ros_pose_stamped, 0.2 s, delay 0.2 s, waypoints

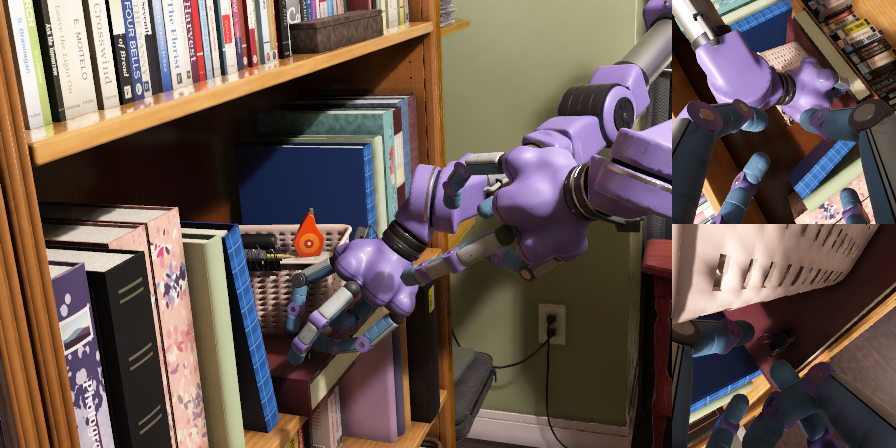R 914 -208 912, 56 -33 -76, -30 78 -55, 27, tips 0 -52 179, -26 0 114, 0 -5 166, -70 0 179. L 813 5 1117, 3 -93 -37, -35 34 -87, 50, tips 0 35 179, 35 0 179, 0 -35 179, -110 0 179. Camera 1475 765 1426, -50 -82 -28, -84 54 -7
right_pose: {position: {x: 0.9137, y: -0.2080, z: 0.9122}, orientation: {x: -0.229, y: 0.910, z: -0.243, w: 0.246}}
right_gripper: {position: 0.0270}
right_thumb: {thumb_x: 0.0000, thumb_y: -0.0519, thumb_z: 0.1788}
right_index: {index_x: -0.0258, index_y: -0.0001, index_z: 0.1137}
right_middle: {middle_x: 0.0001, middle_y: -0.0053, middle_z: 0.1660}
right_ring: {ring_x: -0.0697, ring_y: 0.0000, ring_z: 0.1791}
left_pose: {position: {x: 0.8127, y: 0.0047, z: 1.1168}, orientation: {x: 0.155, y: -0.814, z: 0.553, w: 0.088}}
left_gripper: {position: 0.0500}
left_thumb: {thumb_x: 0.0000, thumb_y: 0.0348, thumb_z: 0.1789}
left_index: {index_x: 0.0348, index_y: 0.0000, index_z: 0.1790}
left_middle: {middle_x: 0.0000, middle_y: -0.0348, middle_z: 0.1790}
left_ring: {ring_x: -0.1098, ring_y: 0.0000, ring_z: 0.1788}

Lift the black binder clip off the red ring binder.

right_pose: {position: {x: 0.9125, y: -0.2111, z: 0.9021}, orientation: {x: -0.230, y: 0.911, z: -0.243, w: 0.240}}
right_gripper: {position: 0.0268}
right_thumb: {thumb_x: 0.0000, thumb_y: -0.0513, thumb_z: 0.1788}
right_index: {index_x: -0.0257, index_y: -0.0001, index_z: 0.1141}
right_middle: {middle_x: 0.0001, middle_y: -0.0054, middle_z: 0.1660}
right_ring: {ring_x: -0.0695, ring_y: 0.0000, ring_z: 0.1784}
left_pose: {position: {x: 0.8127, y: 0.0048, z: 1.1169}, orientation: {x: 0.157, y: -0.813, z: 0.554, w: 0.085}}
left_gripper: {position: 0.0498}
left_thumb: {thumb_x: 0.0000, thumb_y: 0.0351, thumb_z: 0.1793}
left_index: {index_x: 0.0345, index_y: 0.0000, index_z: 0.1788}
left_middle: {middle_x: 0.0000, middle_y: -0.0345, middle_z: 0.1788}
left_ring: {ring_x: -0.1099, ring_y: 0.0000, ring_z: 0.1788}
